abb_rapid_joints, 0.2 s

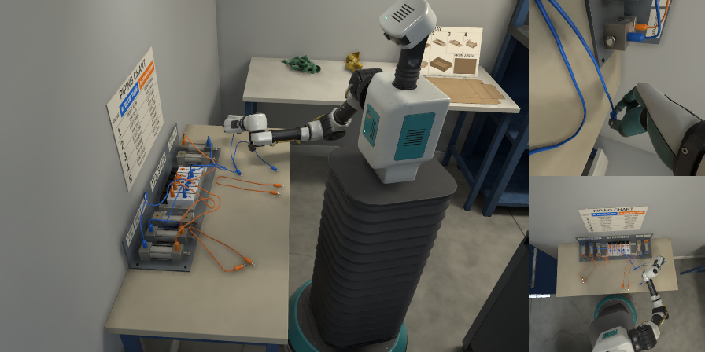R joints -1 35 92 -23 -63 9, 412 -585 914, -16 -78 -60, 98 -21 0, 1, tips 15 35 124, 16 59 126, 7 44 64, -10 41 57, -22 41 51. Torso joints 399. Base. Camera 607 956 1864, -17 -77 -61, -98 20 2
MoveAbsJ [-0.9,35.1,91.5,-22.8,-63.3,9.2], vmax, fine, tool0;
g_MoveTo 1.3;
Set_thumb [14.8,35.0,124.4];
Set_index [15.6,58.6,125.9];
Set_middle [6.6,44.0,64.0];
Set_ring [-9.7,41.3,57.0];
Set_little [-21.5,40.7,51.4];
Set_torso [399.2];
Set_base [0.0,0.0,0.0];

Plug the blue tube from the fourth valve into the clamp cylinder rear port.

MoveAbsJ [-0.8,32.0,100.6,-24.2,-71.9,4.3], vmax, fine, tool0;
g_MoveTo 0.0;
Set_thumb [16.8,50.5,118.9];
Set_index [18.7,43.7,120.4];
Set_middle [6.6,44.9,62.4];
Set_ring [-10.7,42.2,56.2];
Set_little [-21.3,41.2,50.9];
Set_base [0.0,0.2,0.0];
